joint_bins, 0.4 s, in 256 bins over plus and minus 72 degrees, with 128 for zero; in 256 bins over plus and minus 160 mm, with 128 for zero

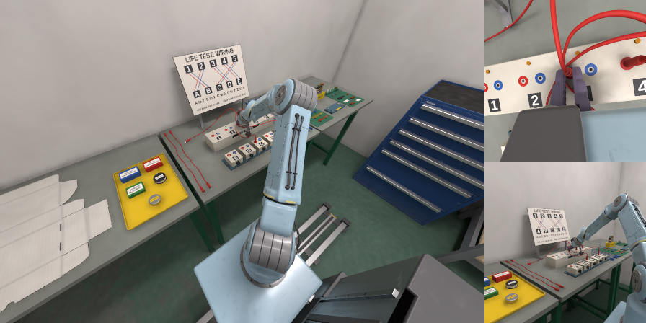R joints 54 49 31 90 24 11 -67, 666 -328 947, 71 -1 -70, -1 -100 1, 11. Torso joints 511. Base. Camera 3 138 1497, 54 -40 -74, -60 -80 0

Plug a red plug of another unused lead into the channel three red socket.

129 130 129 128 128 126 128 0 128 128 128 128
